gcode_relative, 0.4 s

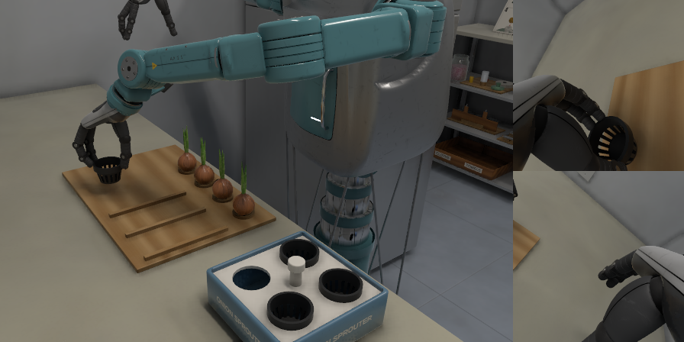R 442 -275 1114, 0 0 -100, 100 0 0, 96, tips 15 -12 123, 21 106 124, 4 106 125. L 616 27 930, 1 0 -100, -78 63 -1, 54, tips 15 -12 125, 21 -82 126, 4 -80 126. Base. Camera 716 949 1345, -38 -81 -44, -91 42 1

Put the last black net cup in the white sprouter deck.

T2 G91 G1 X-26.7 Y89.0 Z11.3 A0.0 B0.0 C0.0 S39.4
